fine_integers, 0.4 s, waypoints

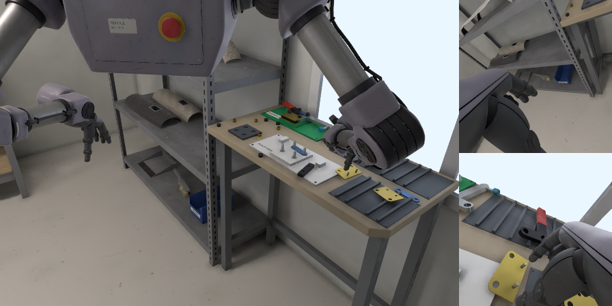R 313 -491 53, 17 15 -97, 62 -79 -1, 32, tips 15 15 127, 23 80 129, 5 44 69, -11 40 61, -27 38 55. L 179 299 115, 0 0 -100, -100 0 0, 96, tips 15 12 123, 26 -105 124, 5 -106 125, -16 -106 122, -40 -102 103. Base. Camera -690 -243 628, 86 13 -49, 15 -99 0
31267,-49087,5313,-28739,-9887,-3198,3207,1536,1474,12738,2340,8008,12868,500,4356,6860,-1140,3996,6086,-2725,3825,5550,17942,29915,11545,22205,-22180,-11,9600,1502,1199,12309,2592,-10544,12443,500,-10621,12529,-1612,-10634,12168,-3973,-10203,10318,0,0,0

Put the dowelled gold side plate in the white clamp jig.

30841,-49647,4834,-28711,-9895,-3191,6438,1466,-770,12403,2534,10061,12550,500,4357,7405,-1137,3991,6606,-2724,3728,5935,17985,29991,11571,22227,-22192,-34,9600,1500,1196,12309,2592,-10541,12444,500,-10618,12530,-1612,-10633,12168,-3972,-10202,10319,10,8,-1
